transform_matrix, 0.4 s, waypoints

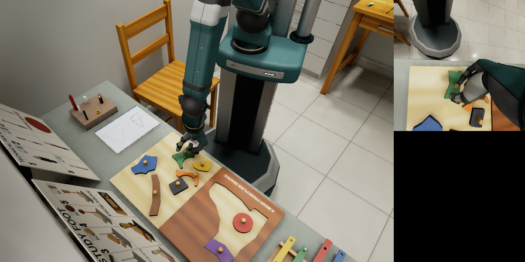R 451 -97 45, 29 -53 -80, -38 70 -60, 11, tips 15 26 125, 19 59 108, 6 43 74. Base. Camera 975 164 814, -61 -25 -75, -38 93 0
matrix: -0.877 -0.383 0.288 0.451 -0.480 0.701 -0.528 -0.097 0.000 -0.602 -0.799 0.045; gripper: 0.011; thumb: 0.015 0.026 0.125; index: 0.019 0.059 0.108; middle: 0.006 0.043 0.074
base: 0.000 0.000 0.000

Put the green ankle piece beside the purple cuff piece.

matrix: -0.877 -0.383 0.289 0.451 -0.480 0.700 -0.528 -0.097 0.000 -0.602 -0.798 0.035; thumb: 0.015 0.025 0.125; middle: 0.006 0.044 0.075
